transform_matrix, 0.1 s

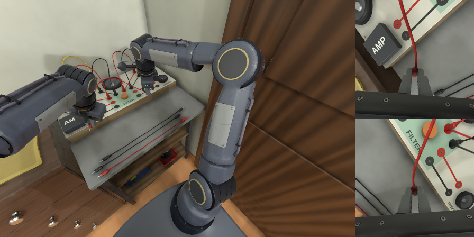R 526 -260 116, 23 -2 -97, 87 -44 21, 11. L 501 9 114, 29 19 -94, -63 -70 -34, 11. Base. Camera 32 -48 546, 50 -39 -77, -62 -79 0
right matrix: 0.436 0.870 0.231 0.526 0.896 -0.444 -0.017 -0.260 0.088 0.214 -0.973 0.116; gripper: 0.011
left matrix: 0.721 -0.629 0.291 0.501 -0.688 -0.701 0.189 0.009 0.085 -0.336 -0.938 0.114; gripper: 0.011
base: 0.000 0.000 0.000

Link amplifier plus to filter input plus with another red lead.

right matrix: 0.512 0.789 0.339 0.553 0.804 -0.579 0.136 -0.225 0.304 0.203 -0.931 0.117; gripper: 0.000
left matrix: 0.783 -0.451 0.428 0.534 -0.537 -0.838 0.099 0.008 0.314 -0.308 -0.898 0.116; gripper: 0.000
